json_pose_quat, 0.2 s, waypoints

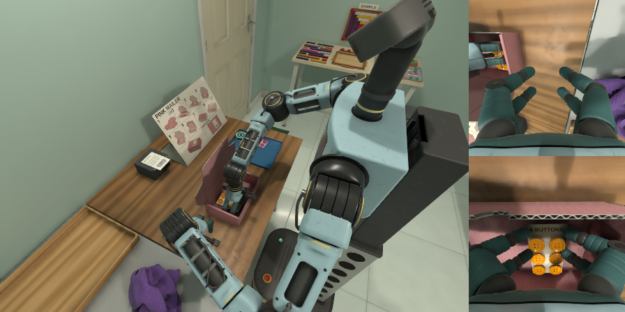R 367 70 779, 0 -1 -100, 0 100 -1, 41, tips 19 -29 114, 19 29 115, -19 29 115, -19 -29 114. L 381 294 901, 0 -34 -94, 0 94 -34, 35, tips 19 26 131, 19 -25 131, -19 -26 131, -19 26 131. Base. Camera 142 546 1636, 30 -62 -72, -90 -44 0
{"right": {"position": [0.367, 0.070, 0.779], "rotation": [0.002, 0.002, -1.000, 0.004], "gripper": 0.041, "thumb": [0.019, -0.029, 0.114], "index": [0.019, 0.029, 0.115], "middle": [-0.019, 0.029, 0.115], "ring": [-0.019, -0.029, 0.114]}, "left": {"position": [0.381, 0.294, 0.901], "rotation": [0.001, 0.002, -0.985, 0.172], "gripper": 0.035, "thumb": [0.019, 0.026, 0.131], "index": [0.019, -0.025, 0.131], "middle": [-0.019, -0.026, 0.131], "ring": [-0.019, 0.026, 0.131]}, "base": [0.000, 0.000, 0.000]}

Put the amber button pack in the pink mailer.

{"right": {"position": [0.368, 0.069, 0.764], "rotation": [-0.002, 0.002, -1.000, 0.001], "gripper": 0.026, "thumb": [0.019, -0.023, 0.112], "index": [0.019, 0.019, 0.111], "middle": [-0.019, 0.019, 0.111], "ring": [-0.019, -0.017, 0.109]}, "left": {"rotation": [0.000, 0.002, -0.985, 0.174], "index": [0.019, -0.025, 0.132]}, "base": [0.001, 0.000, 0.000]}
